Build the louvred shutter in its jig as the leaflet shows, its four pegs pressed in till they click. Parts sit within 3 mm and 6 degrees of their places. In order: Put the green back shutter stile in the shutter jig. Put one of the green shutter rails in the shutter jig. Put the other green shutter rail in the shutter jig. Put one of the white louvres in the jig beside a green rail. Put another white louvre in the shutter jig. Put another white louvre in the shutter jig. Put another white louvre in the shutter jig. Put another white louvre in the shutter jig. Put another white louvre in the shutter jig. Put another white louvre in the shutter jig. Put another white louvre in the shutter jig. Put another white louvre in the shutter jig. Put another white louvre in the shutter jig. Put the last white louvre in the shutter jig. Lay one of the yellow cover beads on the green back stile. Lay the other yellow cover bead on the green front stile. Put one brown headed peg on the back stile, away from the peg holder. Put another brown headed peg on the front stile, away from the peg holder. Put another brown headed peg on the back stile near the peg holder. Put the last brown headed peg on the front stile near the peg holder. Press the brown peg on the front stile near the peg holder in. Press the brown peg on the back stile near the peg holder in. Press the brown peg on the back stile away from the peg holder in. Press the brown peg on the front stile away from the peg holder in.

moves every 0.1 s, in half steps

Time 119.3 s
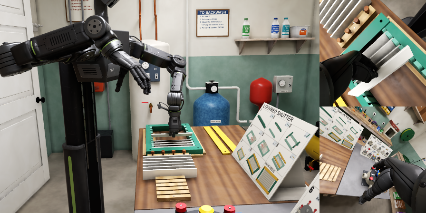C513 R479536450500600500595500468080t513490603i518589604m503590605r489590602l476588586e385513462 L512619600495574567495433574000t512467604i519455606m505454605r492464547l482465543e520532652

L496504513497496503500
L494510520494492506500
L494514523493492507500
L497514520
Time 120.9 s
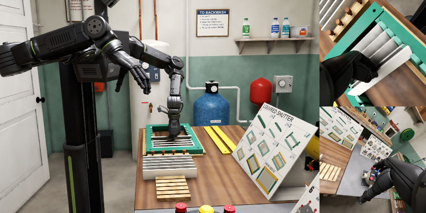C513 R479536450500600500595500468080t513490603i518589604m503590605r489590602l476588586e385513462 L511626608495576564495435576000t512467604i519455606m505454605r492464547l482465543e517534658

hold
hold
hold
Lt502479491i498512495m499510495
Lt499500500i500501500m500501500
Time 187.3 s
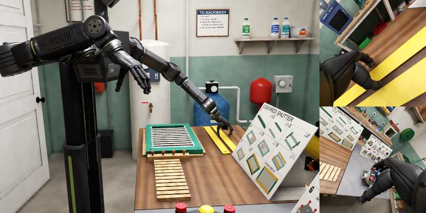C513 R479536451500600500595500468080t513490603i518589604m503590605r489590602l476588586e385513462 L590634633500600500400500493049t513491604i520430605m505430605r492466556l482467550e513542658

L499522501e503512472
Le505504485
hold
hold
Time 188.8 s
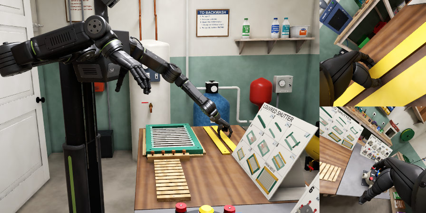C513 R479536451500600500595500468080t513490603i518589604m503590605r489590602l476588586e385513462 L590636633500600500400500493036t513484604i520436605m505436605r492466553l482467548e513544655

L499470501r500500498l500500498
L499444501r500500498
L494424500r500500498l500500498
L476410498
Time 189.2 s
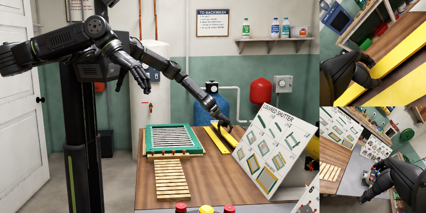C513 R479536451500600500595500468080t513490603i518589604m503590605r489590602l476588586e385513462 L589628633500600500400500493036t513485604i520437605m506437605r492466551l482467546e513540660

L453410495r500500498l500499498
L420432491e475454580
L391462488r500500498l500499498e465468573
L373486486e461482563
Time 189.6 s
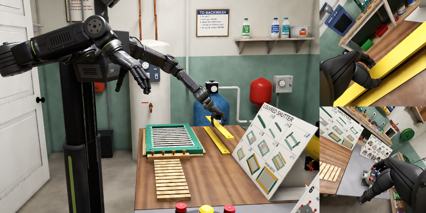C513 R479536451500600500595500468080t513490603i518589604m503590605r489590602l476588586e385513462 L577618632501600501400501493036t513485604i520437605m506437605r492466549l482466544e510532673

L365496483e458492554
L365500483r500499499l500499499e460494547
L365500483
L369502485
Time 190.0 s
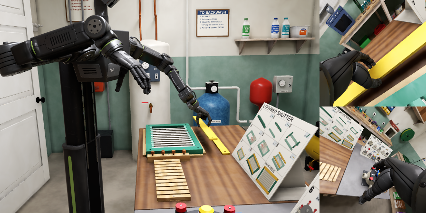C513 R479536451500600500595500468080t513490603i518589604m503590605r489590602l476588586e385513462 L556617629501600500400501493036t513485604i520437605m506437605r492466548l482465543e503531682

L377506485
L405518488i499505500r499499499
L438530493
L469528497
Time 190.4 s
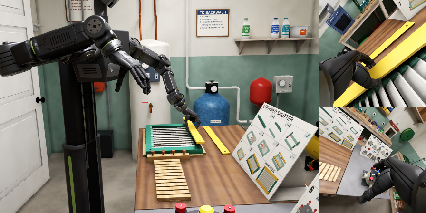C513 R479536451500600500595500468080t513490603i518589604m503590605r489590602l476588586e385513462 L541620627501600500400501493036t513485604i520437605m506437605r491465547l482464542e499532685

hold
hold
L496500501500502500500
hold
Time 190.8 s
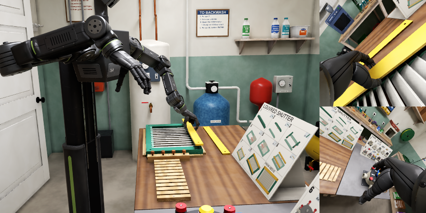C513 R479536451500600500595500468080t513490603i518589604m503590605r489590602l476588586e385513462 L541622627500600500400500493036t513485604i520437606m506437605r491465547l482464542e499534684

hold
hold
L501510501
L503522503499500499500t500491499i500504499m499505499r500499500
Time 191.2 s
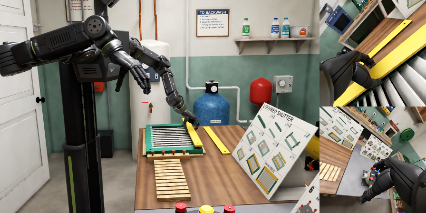C513 R479536451500600500595500468080t513490603i518589604m503590605r489590602l476588586e385513462 L540622627500600500400500494036t513485604i520437606m506437605r491465547l482464542e498534685

L503526503
L501524504
L499518501m500504499
L499514501
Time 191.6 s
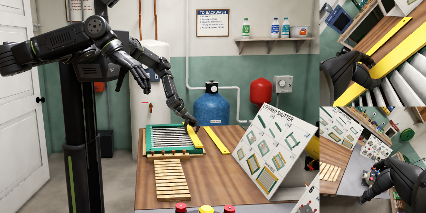C513 R479536451500600500595500468080t513490603i518589604m503590605r489590602l476588586e385513462 L541626627501600500400501494036t512485604i520437605m505437605r491464547l482464542e498536683

Lt500491499
hold
Lt500492499
Ll500501501
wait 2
Lt500496500i500502500m500502500
Lt501500500i500500501m500501500l500499499
Lt500501500i500499500m500499500
Lt500501500i500498500m500498500
Lt500502500i500497500m500497500
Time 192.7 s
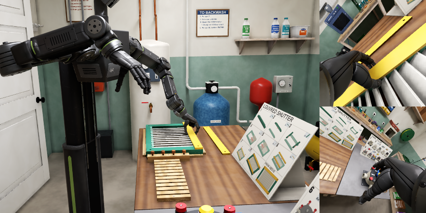C513 R479536451500600500595500468080t513490603i518589604m503590605r489590602l476588586e385513462 L541627627501600500400501494040t512487604i520435605m505435605r491464547l481464542e499537683

Lt500503500i500497500m500497500
Lt500506500i500494500m500494500r500502502l501501503
Lr500501503l501502504
Lt500503500r500502506l501502505
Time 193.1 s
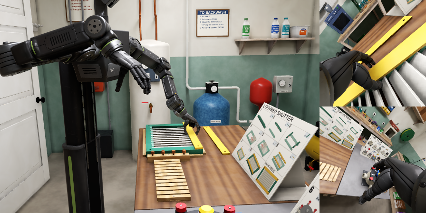C513 R479536451500600500595500468080t513490603i518589604m503590605r489590602l476588586e385513462 L541627627501600500400501494049t512492605i520430606m505430605r491465549l482466545e498537683

Lr500500504l500500503
L499486501r500500502l500500502
L499462501r500500502l500500501e503476511
L516442502l500500501e507464516
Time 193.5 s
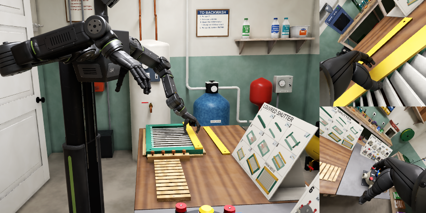C513 R479536451500600500595500468080t513490603i518589604m503590605r489590602l476588586e385513462 L541626627501600500400501494051t512493604i520429605m505429605r491466553l482466548e498536683

L544434505l500500501
L581448506r500500502
L614472509
L631502509l501500501
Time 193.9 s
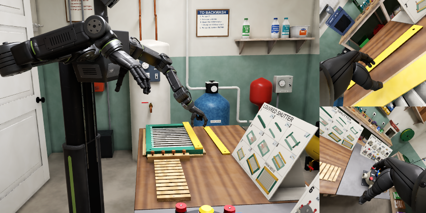C513 R479536451500600500595500468080t513490603i518589604m503590605r489590602l476588586e385513462 L554617628501600500400501494052t512493604i520429605m505429605r491466555l481466549e501531684

L636522511501500501500
L620534509e544520439
L593538507l500501501e536524440
L559532507e523520455
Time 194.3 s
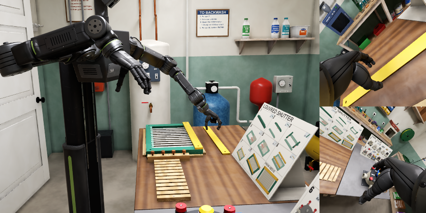C513 R479536451500600500595500468080t513490603i518589604m503590605r489590602l476588586e385513462 L573622630499600500400499494052t512493604i520429605m505429605r491466556l482467550e508534675

L530520505e513514473
hold
L501502501
hold
hold
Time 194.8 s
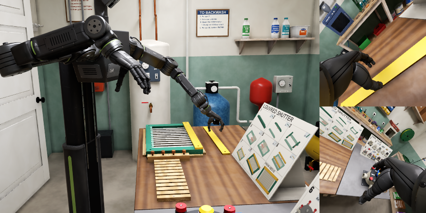C513 R479536451500600500595500468080t513490603i518589604m503590605r489590602l476588586e385513462 L576624630500600500400500494052t512493604i520429605m505429605r491466556l482467550e509535672

L497516503
L496534504
L496552504
L496556501
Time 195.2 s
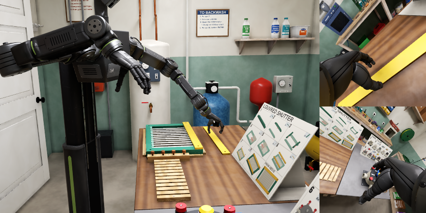C513 R479536451500600500595500468080t513490603i518589604m503590605r489590602l476588586e385513462 L575627630500600501400500494052t512493604i520429605m505429605r491466556l482467550e509538670

L496552501
L497540500
L497524503
hold
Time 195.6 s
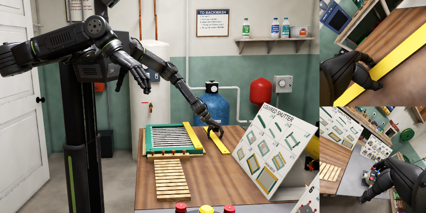C513 R479536451500600500595500468080t513490603i518589604m503590605r489590602l476588586e385513462 L575636630500600501400500494052t512493604i520429605m505429605r491466556l482467550e509542666

hold
L499500501
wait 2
Lt500494500i500505500m500506500
Lt500489500i500511500m500510500
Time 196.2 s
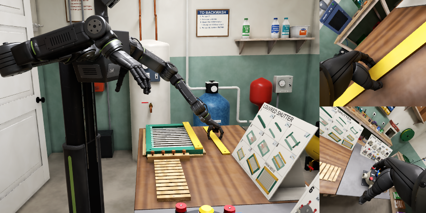C513 R479536451500600500595500468080t513490603i518589604m503590605r489590602l476588586e385513462 L575636630500600501400500494047t512490605i520431606m505431605r491466556l482467550e509543666

Lt500496500i500502500m500502500l501500499
Lt501491499i499504499m500504499r500500498l501500498
Lt501490498i499504499m500504498
Lt501489498m500506499r500500497l501500498
L499490501i500505499m500506499l501500498
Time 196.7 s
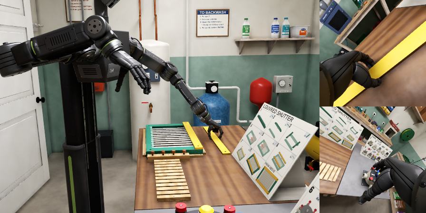C513 R479536451500600500595500468080t513490603i518589604m503590605r489590602l476588586e385513462 L575636630500600500400500494036t513484604i520435605m505435605r492466554l482467549e509543666

L499476501r500500498
L499450501r500500498l500500498
L499422501r500500498l500500498e504450538
L480406500e496442551
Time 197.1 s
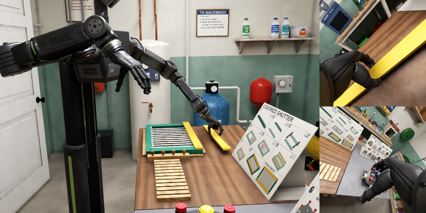C513 R479536451500600500595500468080t513490603i518589604m503590605r489590602l476588586e385513462 L575630630500600500400500493036t513484604i520436605m505436605r492466551l482467546e509539669

L448410498r500500498l500500498e483444561
L411432494e472456563
L380458491
L362480492t500490499r500499498l500499499
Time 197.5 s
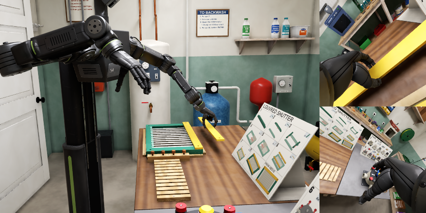C513 R479536451500600500595500468080t513490603i518589604m503590605r489590602l476588586e385513462 L564618629501600501400501493036t513484604i520436605m505436605r492466549l482467544e505531679

L352494490499500501500
L349500490
L350500489
L350500489
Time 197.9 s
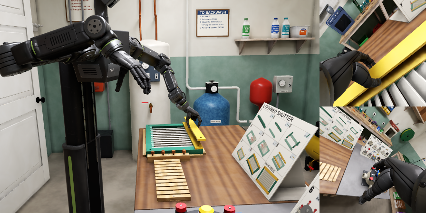C513 R479536451500600500595500468080t513490603i518589604m503590605r489590602l476588586e385513462 L541617628500600500400500493036t513484605i520436605m505436605r492465548l482466543e498531686

L350500489e471510516
L349500490e474516511
L349500490e477522505
L364500492
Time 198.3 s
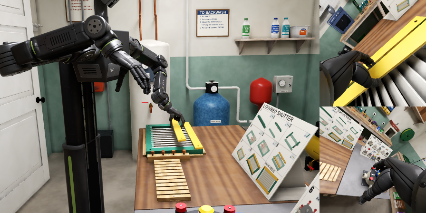C513 R479536451500600500595500468080t513490603i518589604m503590605r489590602l476588586e385513462 L517618626500600500400500493036t512484605i520436605m505436605r492465548l482466543e493533689

L391500491e472532502
L415500490e446542510
L429500493e410550522
L432500496e382552528
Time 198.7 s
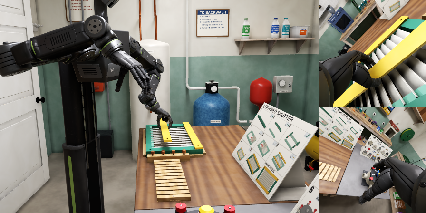C513 R479536451500600500595500468080t513490603i518589604m503590605r489590602l476588586e385513462 L502618624500600500400500493036t512484605i520436605m505436605r492465548l482466543e486540690

L419500500e355552526
L398502498e340548518
L401512501e354538507
L422528503e387528498
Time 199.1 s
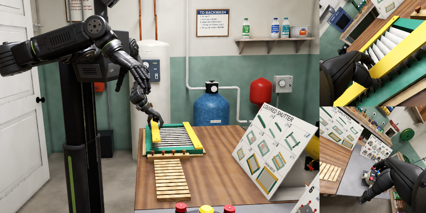C513 R479536451500600500595500468080t513490603i518589604m503590605r489590602l476588586e385513462 L487618623500600500400500494036t512484605i520436605m505436605r492465548l482466543e463548693

L455530502e429518493
L479522501
hold
hold
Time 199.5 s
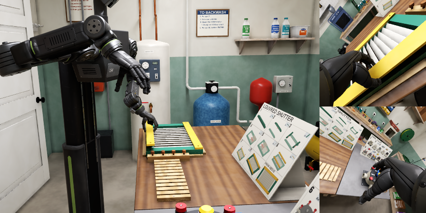C513 R479536451500600500595500468080t513490603i518589604m503590605r489590602l476588586e385513462 L481622623500600500400500493036t512484605i520436605m505436605r492465548l482466543e454550693

L499500501
hold
L499502501
L497514503504500501500t500491498i500504500m500504499r500499499l500499499
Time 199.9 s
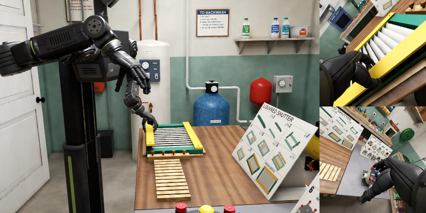C513 R479536451500600500595500468080t513490603i518589604m503590605r489590602l476588586e385513462 L481622623500600500400500493036t512484605i520436605m505436605r492465548l482466543e454550693

L497524503506500503500i500503500e485514490
L497526503t500492498e478516488
L497524503503498503500t500492499e475512491
L497518503e476510492
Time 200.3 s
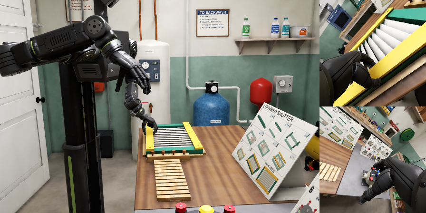C513 R479536451500600500595500468080t513490603i518589604m503590605r489590602l476588586e385513462 L481626624499600503400499493036t512484604i520436605m505436605r492465547l482465542e451552691

L500514503e480506494
hold
Ll500500501
hold
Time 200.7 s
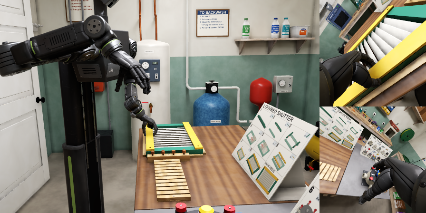C513 R479536451500600500595500468080t513490603i518589604m503590605r489590602l476588586e385513462 L481627624498600503400498492036t512485604i520436605m505436605r492464547l481465543e449553690

hold
Lt501495499i500502500m500503500
Lt500499500i500501500m500501500
Lt500501500i500499500m500499500
Lt500501500i500498500m500498500
Lt500502500i500497500m500498500
Lt500503500i500497500m500497500
Lt500507500i500494500m500494500r500500501l500500501
Lt500506500i500496500m500495500r500503503l501502502
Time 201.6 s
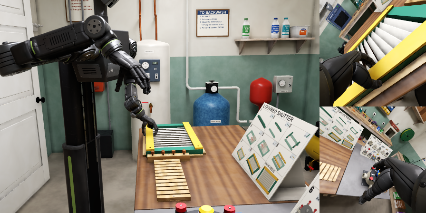C513 R479536451500600500595500468080t513490603i518589604m503590605r489590602l476588586e385513462 L481628624498600503400498492048t512490605i520430605m506430605r492465548l481465544e448553690

Lr500501505l500501502
Lr500501503l501501504
L499496501r500500502
L499484501r500499503l500501503e487496504
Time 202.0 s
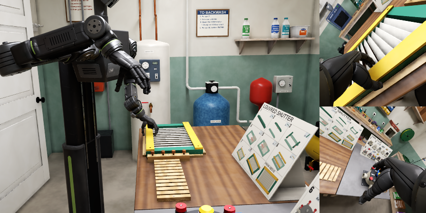C513 R479536451500600500595500468080t513490603i518589604m503590605r489590602l476588586e385513462 L481627624498600503400498492052t512493604i520429605m506428605r492466552l482467548e448553690

L499468501l500501502e476490507
L500450500r500500503l500500501e467486509
L499440501l500500501e467482509
L499444501e472484508
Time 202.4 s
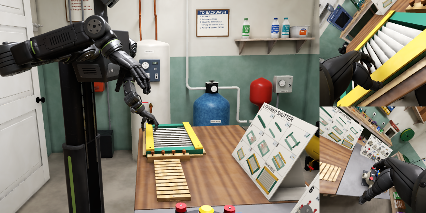C513 R479536451500600500595500468080t513490603i518589604m503590605r489590602l476588586e385513462 L481621624498600503400498492052t512493604i520429605m506428605r492466555l482467549e444551692

L500456503e479486507
L501474501e487492504
Le493498501
hold
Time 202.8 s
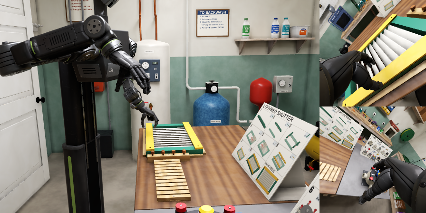C513 R479536451500600500595500468080t513490603i518589604m503590605r489590602l476588586e385513462 L481615624498600503400498492052t512493604i520429605m506428605r492466555l482467550e442549692

hold
hold
L513500482500506500500t500499500i499502500m500501500e492518486
L528500459500510500500t500493500i499507500m500507500e481538466
L548500429499516499500t500488500i500512500m500512500e471566436
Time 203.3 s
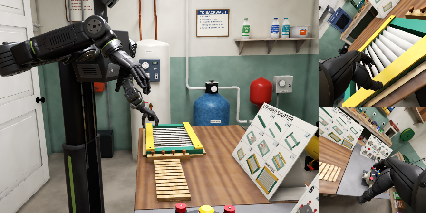C513 R479536451500600500595500468080t513490603i518589604m503590605r489590602l476588586e385513462 L482615622498600503400498495049t512492604i520431605m506430605r492466555l482467550e441552690

L564500408499522499500t500495500i500504500m500506500e468584409
L574498392497526500500t501495500i500502500r500500499e471594386
L578498385497528500500t501500500i500502500m500502500r499500500e495592380
L580498381496528499500t500496500i500504500m500504500
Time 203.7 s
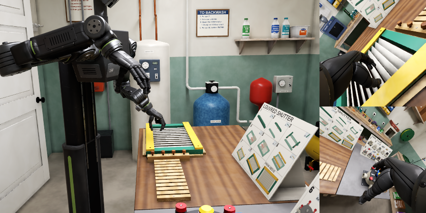C513 R479536451500600500595500468080t513490603i518589604m503590605r489590602l476588586e385513462 L493615605498600503400498508034t513484605i520437605m506437605r492466555l482467550e436566674

L580498381496528499500t500499500i500501500m500501500r500500501
L581498383496528499500t500493499i500502500m500503500r500500499l501500499
L581498383496528499500t500499500i500501500m500501500r500500501l501500500
L581498383496528499500t500495499i500503499m500503499r500500499
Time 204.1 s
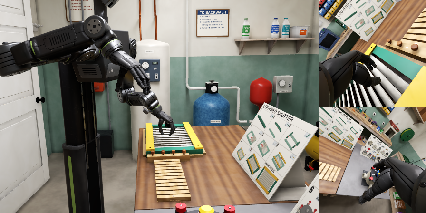C513 R479536450500600500595500468080t513490603i518589604m503590605r489590602l476588586e385513462 L506615586499600502403499523027t513480604i520440605m506440605r492466555l482467549e447576657

L581498383497528500500t500501500i500499500m499500500r500500501l500500501
L580498384497526500500i500500501
L576498391497526500500i500499501m500499501
L562498409497522497500
